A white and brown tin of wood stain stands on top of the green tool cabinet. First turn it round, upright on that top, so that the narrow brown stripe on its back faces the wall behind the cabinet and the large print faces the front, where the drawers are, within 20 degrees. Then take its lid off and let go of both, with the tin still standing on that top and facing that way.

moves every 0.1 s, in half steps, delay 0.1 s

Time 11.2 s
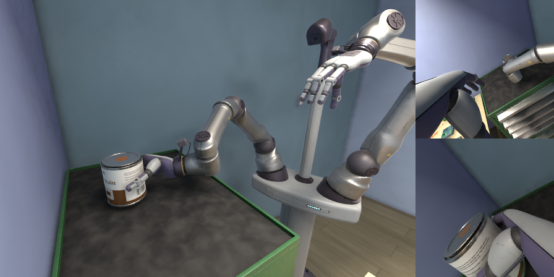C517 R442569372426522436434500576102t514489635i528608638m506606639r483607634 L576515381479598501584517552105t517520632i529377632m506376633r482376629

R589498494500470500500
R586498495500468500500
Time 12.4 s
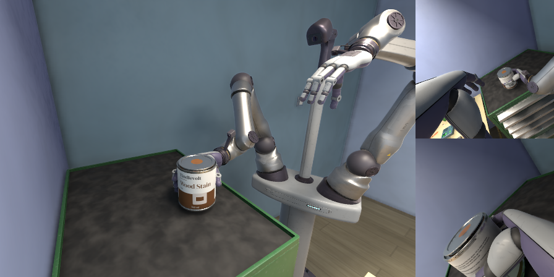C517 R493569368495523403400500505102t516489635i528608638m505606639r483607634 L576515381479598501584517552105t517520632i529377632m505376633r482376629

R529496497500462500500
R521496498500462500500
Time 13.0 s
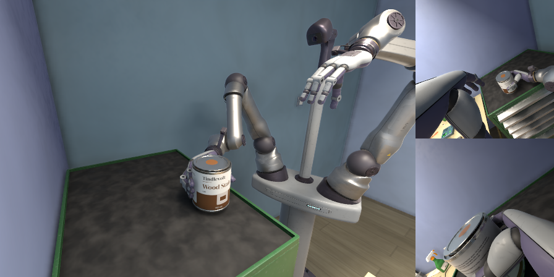C517 R502569367536522409407500463103t517488635i528609638m506606639r483606634 L576515381479598501584517552105t517520632i529377632m505376633r482376629

R497506501500484500500
R497510501
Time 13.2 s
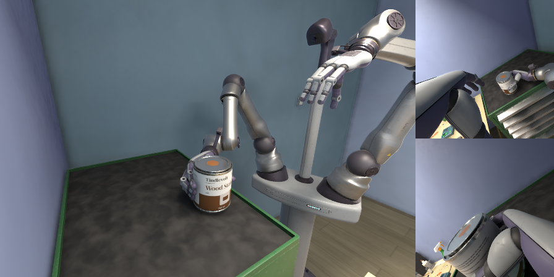C517 R502569367543522413410500456103t517488635i528609638m506606639r483606634 L576515381479598501584517552105t517520632i529377632m506376633r482376629

R498514499
R500512500
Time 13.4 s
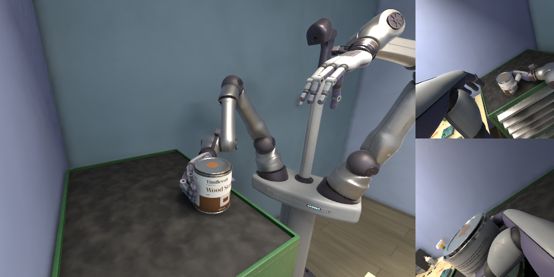C517 R502571367545522414411500454103t517488635i528609638m506606639r483606634 L576515381479598501584517552105t517520632i529377632m505376633r482376629

R500508500
R500506500t503524504i498477502r500494501
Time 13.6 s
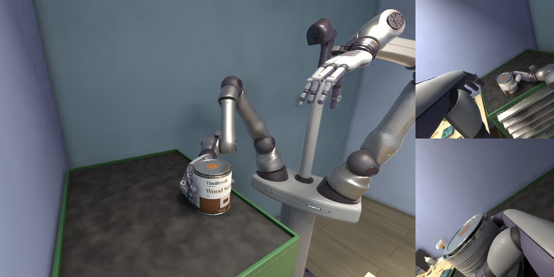C517 R502572367545522413411500454103t518488635i528609638m506606639r483606634 L576515381479598501584517552105t517520632i529377632m505376633r482376629

R500506500
hold
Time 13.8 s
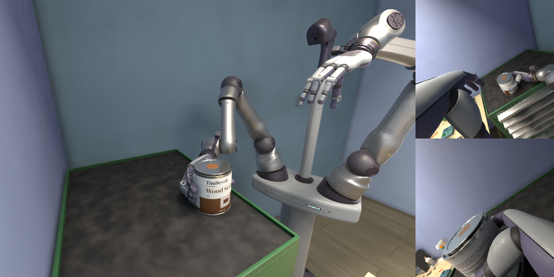C517 R502572367545522413411499454103t518488635i528608638m505606639r483605635 L576515381479598501584517552105t517520632i529377632m506376633r482376629

Rt501525504i498479502r500495500
hold
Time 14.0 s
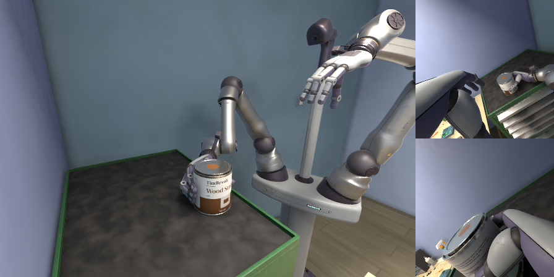C517 R502572367545522413411499454103t518488635i528608638m505605639r483605635 L576515381479598501584517552105t517520632i529377632m506376633r482376629

hold
R498508499t501517503i499486502m500498500r500496500
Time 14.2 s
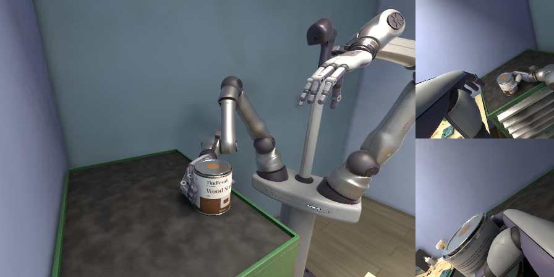C517 R502572367545522413411499454103t518488635i528608638m506606639r483606634 L576515381479598501584517552105t517520632i529377632m505376633r482376629

Rt500505501i500496501m500499500r500499500
R498508499503500499500t500499500i500501500m500501500r500501500
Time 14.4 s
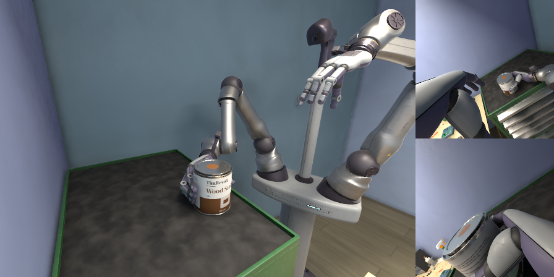C517 R502572367545522413411499454103t518488635i528608638m506606639r483606634 L576515381479598501584517552105t517520632i529377632m505376633r482376629

Rt500498500m500501500r500501500
Rt499498500i500500501m500502500r500502500
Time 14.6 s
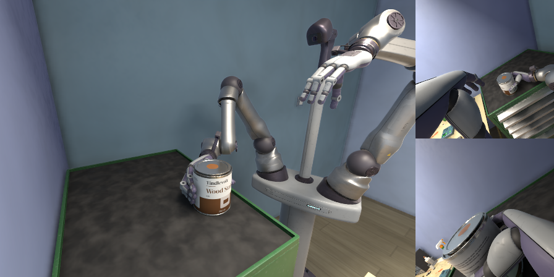C517 R502572367545522413411499454106t518486635i528611638m506607639r483607634 L576515381479598501584517552105t517520632i529377632m505376633r482376629

Rt499499500i500499501m500503500r500503500
Rt499499500i500504499m500507500r499506500
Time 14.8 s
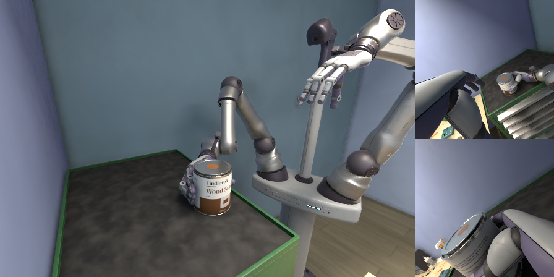C517 R502573367545522413411499454106t518481634i528613638m505608639r483608634 L576515381479598501584517552105t517520632i529377632m505376633r482376629

Rt499497498i501508496m500513497r499512497
Rt498493494i502516490m500513494r498515494
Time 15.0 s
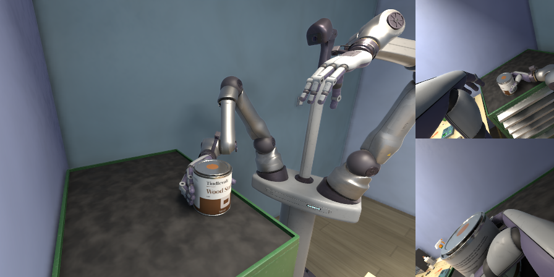C517 R502573367545523413411500454106t518479633i528615637m505613639r483612634 L576515381479598501584517552105t517520632i529377632m506376633r482376629

Rt499493493m500511494r499513494
Rt497494494i501505496m500508495r499508495
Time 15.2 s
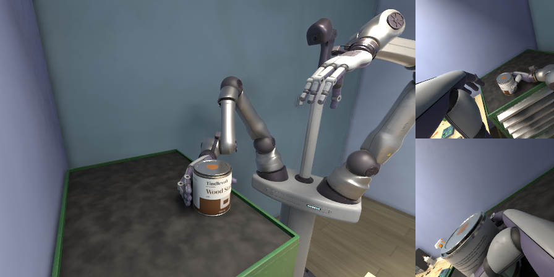C517 R502573367545523414411500454106t517473628i530626631m505622634r482622630 L576515381479598501584517552105t517520632i529377632m505376633r482376629

Rt499495495
Rt497494496
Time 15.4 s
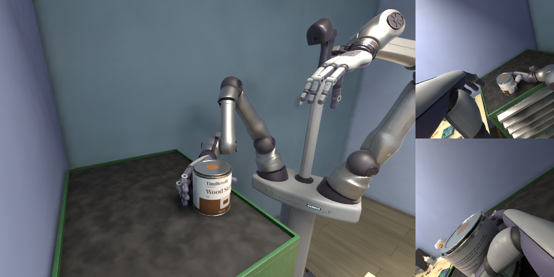C517 R502573367545523414411500454106t516470625i530628629m506627631r481627627 L576515381479598501584517552105t517520632i529377632m505376633r482376629

Rt498499500i500499501
Rt501505505
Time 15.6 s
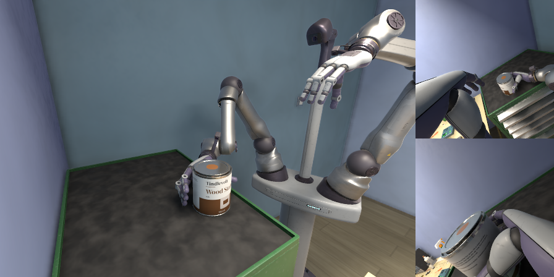C517 R502573367545523413411500454106t514466622i530627629m505628631r481628626 L576515381479598501584517552105t517520632i529377632m506376633r482376629

Rt502507505
Rt502505503
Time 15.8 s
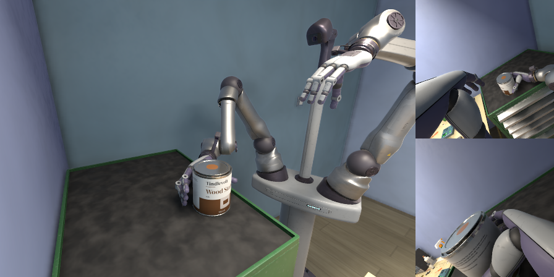C517 R502573367545523413411500454106t515470626i530627630m506628631r481628626 L576515381479598501584517552105t517520632i529377632m506376633r482376629

hold
Rt501502501
hold
Rt500501500
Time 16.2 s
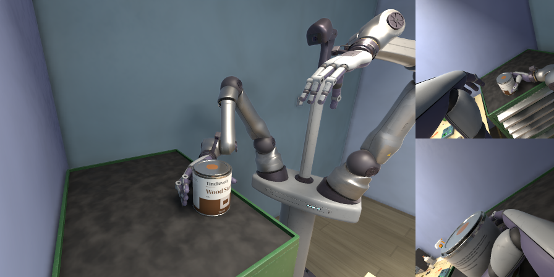C517 R502573367545523413411500454106t517475629i530627630m506628631r481628626 L576515381479598501584517552105t517520632i529377632m506376633r482376629

R502498501500506500500
R503496499500514500500
